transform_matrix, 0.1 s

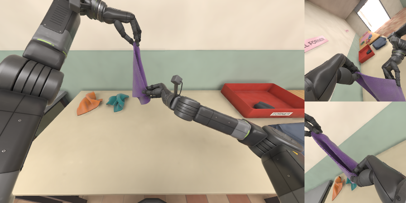R 541 32 265, 30 92 -24, 95 -30 2, 0, tips 15 36 125, 21 51 126, 3 50 127, -13 47 122, -27 49 109. L 609 67 456, 12 -41 -90, -7 90 -42, 0, tips 15 -40 124, 21 -51 126, 4 -49 125, -13 -47 121, -28 -49 109. Base. Head 0 34. Camera 127 -1 538, 77 0 -64, 0 -100 0
right matrix: 0.059 0.953 0.298 0.541 0.238 -0.303 0.923 0.032 0.969 0.016 -0.245 0.265; gripper: 0.000; thumb: 0.015 0.036 0.125; index: 0.021 0.051 0.126; middle: 0.003 0.050 0.127; ring: -0.013 0.047 0.122; little: -0.027 0.049 0.109
left matrix: -0.990 -0.074 0.124 0.609 -0.119 0.904 -0.411 0.067 -0.081 -0.422 -0.903 0.456; gripper: 0.000; thumb: 0.015 -0.040 0.124; index: 0.021 -0.051 0.126; middle: 0.004 -0.049 0.125; ring: -0.013 -0.047 0.121; little: -0.028 -0.049 0.109
base: 0.000 0.000 0.000
head: -0.001 0.601

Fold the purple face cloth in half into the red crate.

right matrix: 0.040 0.955 0.293 0.540 0.310 -0.291 0.905 0.022 0.950 0.055 -0.308 0.270; thumb: 0.019 0.073 0.107; index: 0.019 0.029 0.116; middle: 0.005 0.038 0.120; ring: -0.013 0.048 0.122
left matrix: -0.979 -0.146 0.145 0.605 -0.194 0.891 -0.410 0.073 -0.070 -0.429 -0.901 0.453; thumb: 0.020 -0.074 0.106; index: 0.019 -0.030 0.116; middle: 0.005 -0.040 0.120; ring: -0.013 -0.048 0.121
head: -0.002 0.601
